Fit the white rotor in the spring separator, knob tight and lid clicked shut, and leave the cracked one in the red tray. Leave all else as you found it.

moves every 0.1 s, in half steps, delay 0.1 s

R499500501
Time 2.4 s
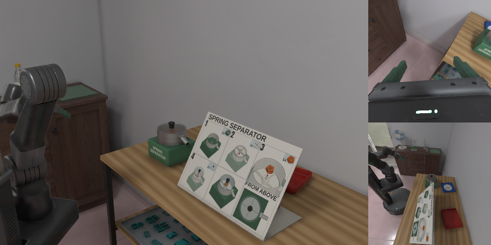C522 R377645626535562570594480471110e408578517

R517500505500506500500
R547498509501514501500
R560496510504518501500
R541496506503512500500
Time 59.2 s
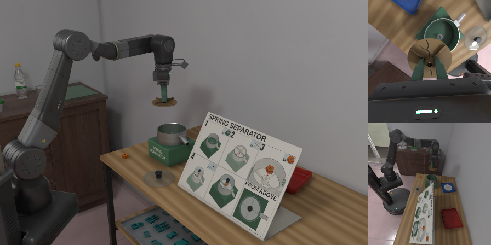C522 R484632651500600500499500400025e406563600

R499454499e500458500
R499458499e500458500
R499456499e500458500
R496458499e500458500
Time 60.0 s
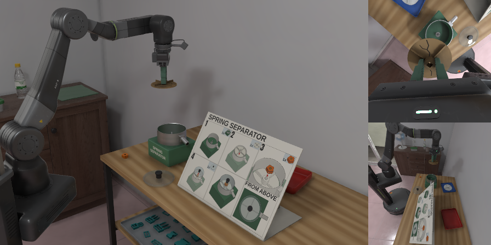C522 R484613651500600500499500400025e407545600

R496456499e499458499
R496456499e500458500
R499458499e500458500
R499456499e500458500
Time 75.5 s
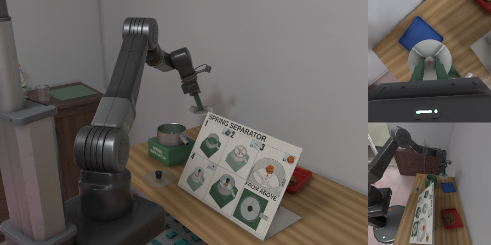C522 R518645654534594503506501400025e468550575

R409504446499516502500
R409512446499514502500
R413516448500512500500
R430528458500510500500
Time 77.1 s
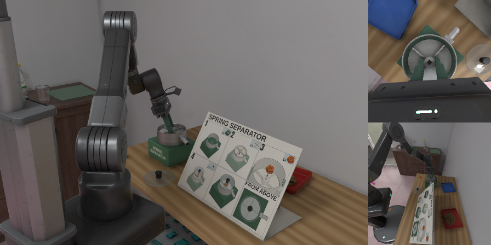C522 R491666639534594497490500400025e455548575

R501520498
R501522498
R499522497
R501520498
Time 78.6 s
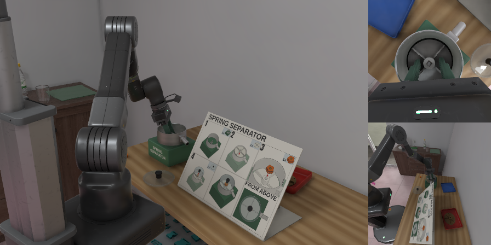C522 R492672639534594497490500400043e455552578

R496438499499496502500
R484416498500482506500
R467416497500468511500
R433442497499454515500
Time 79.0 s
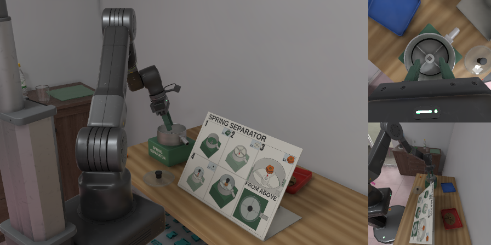C522 R488657639530595501503500400043e454542570

R403476497498446516500
R389500496497442516500
R390512493495442515500
R395528492493442514500
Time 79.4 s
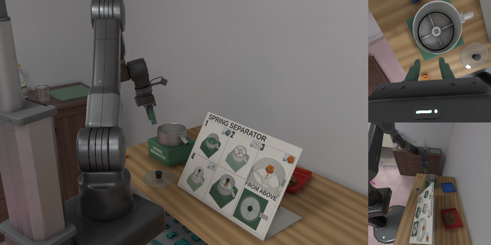C522 R466655639517598508543500410043e446537565

R401548492491442514500
R415568493489446513500
R431580492489450513500
R446584491490456511500
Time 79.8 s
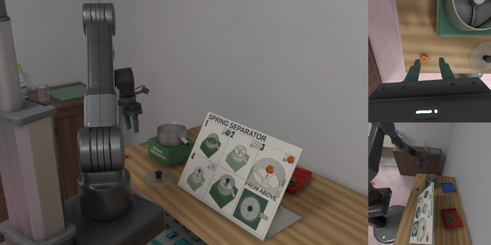C522 R447669637505600505575499434043e439544570

R458580493490464509500
R474568495494476506500
R489552496497486503500
R497528497
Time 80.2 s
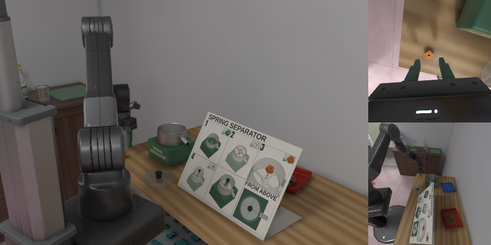C522 R441684637500600500587500451043e435554578

hold
hold
hold
R501514498
R501528498
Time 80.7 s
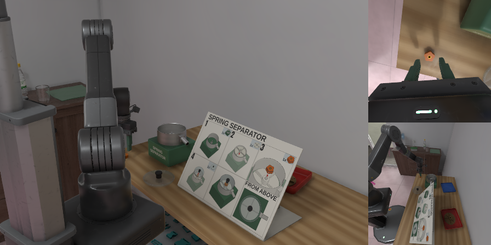C522 R441687637500600500587500451043e435556579

R501532498
R501526498
R501524498
R501520498
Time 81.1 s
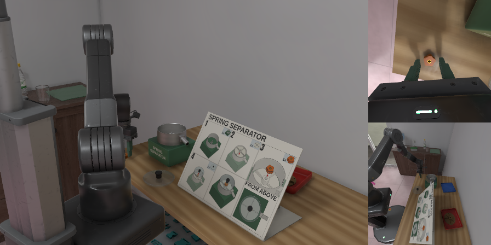C522 R441693637500600500587500451043e435560582

R501512498
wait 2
R501498498500500500460
R501498498500500500460
R501498496500500500460
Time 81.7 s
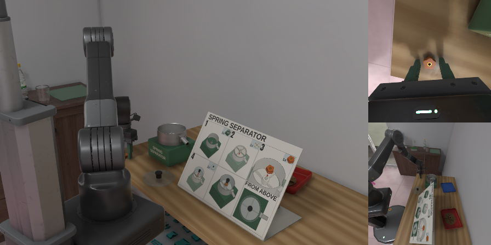C522 R441695637500600500587500451043e435562583

hold
R501498498502500501470
hold
hold
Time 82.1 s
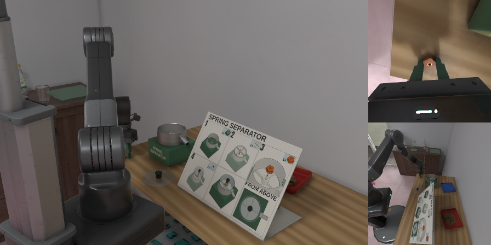C522 R441695637500600500587500451028e435561583

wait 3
R499468497
R501438496500498500500
R512412491500492500500
R524404487500488500500
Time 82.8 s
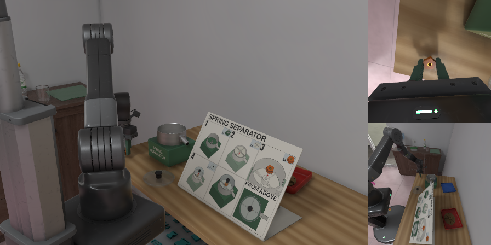C522 R441687637500600501588500452028e436553578

R536402481500488500500
R549406477498490499500
R562414480498492499500
R573422486500492500500
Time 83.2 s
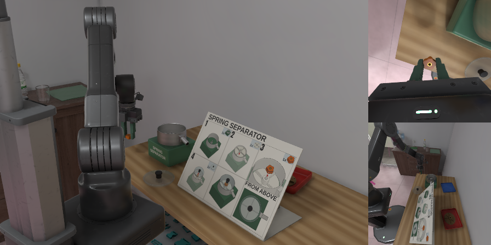C522 R450666633500600500592500460028e443540567

R587440495
R596456505
R602476513
R603490520
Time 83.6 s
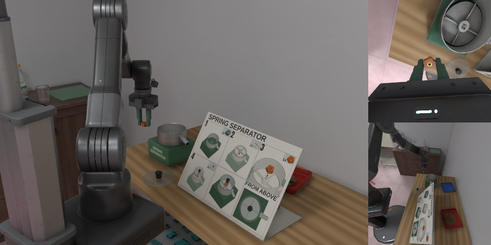C522 R469655633499600501593501462028e454537564

R601502521
R591508520
R561522513501502498500
R531530507
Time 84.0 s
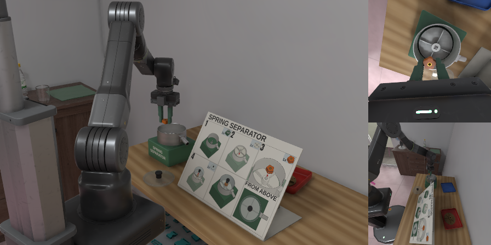C522 R489656638499600500592501462028e464542569

R510522501
hold
R499500496
hold
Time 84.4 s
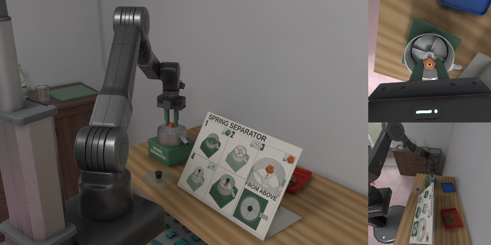C522 R491660639500600500592500461028e464544570

R499502497
R501512498
R501524498
R501526498
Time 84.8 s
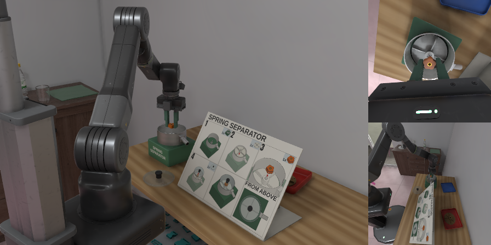C522 R491662639500600500592500461028e465546572

R499520497
R499516496
R501514498
hold
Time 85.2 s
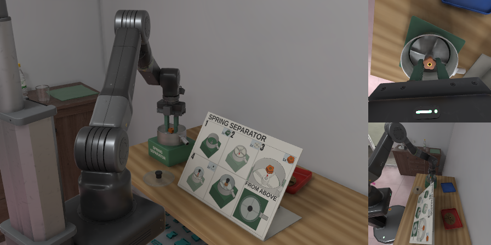C522 R491667639500600501592500461028e465548574

hold
R499502496500546500500
R499502496500594500500
R499502496499612502500
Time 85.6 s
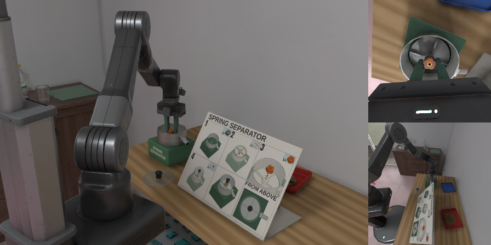C522 R491667639500600501581500442027e465548574

R499502496499612502500
R501502496499612502500
R501502496502612501500
R501502496502614501500
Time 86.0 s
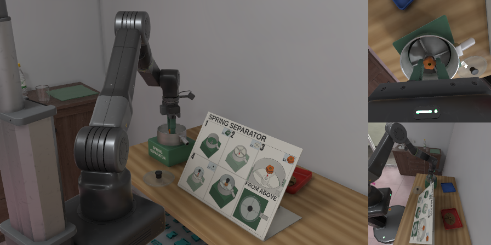C522 R491667639500600500512500401027e465548574

R501502496502614501500
R501502496501614503500
R501502496501612503500
R501502496500612500500
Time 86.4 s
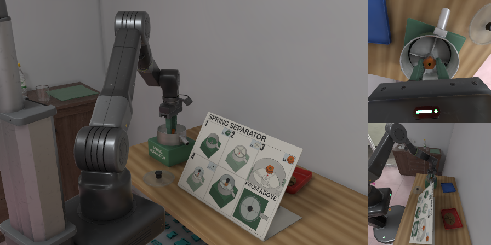C522 R491667639500600500435500424027e465548574

R501502496500614500500
R501502496500614500500
R501502496499612502500
R501502496499612502500
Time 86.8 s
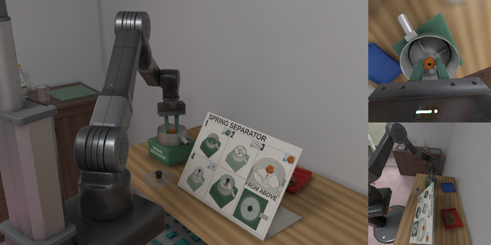C522 R491667639500600500400500497027e465548574

R501502496500614500500
R501502496500614500500
R501502496501612503500
R502502494502612501500
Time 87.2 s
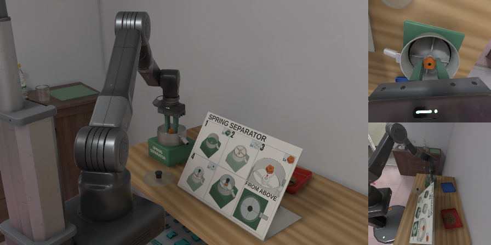C522 R491667639500600500430500572027e465548574

R502502494502614501500
R501502496501614503500
R499502496501614503500
R499502496502614501500
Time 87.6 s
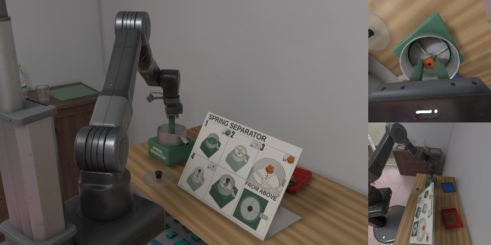C522 R491667639500600500506500600027e465548574

R499502496500612500500
R499502496500612500500
R499502496502614501500
R499502496502614501500
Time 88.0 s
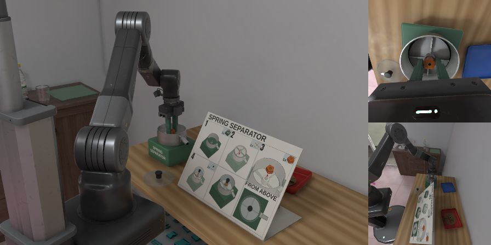C522 R491667639500600500578500563027e465548574

R499502496500606500500
R501502496500566500500
R501500496500524500500
hold
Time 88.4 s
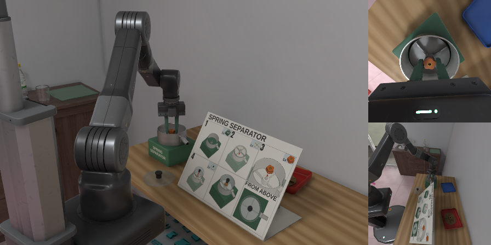C522 R491667639500600500600500508027e465548574

R499500496500502500500
hold
hold
R501500496500500500511
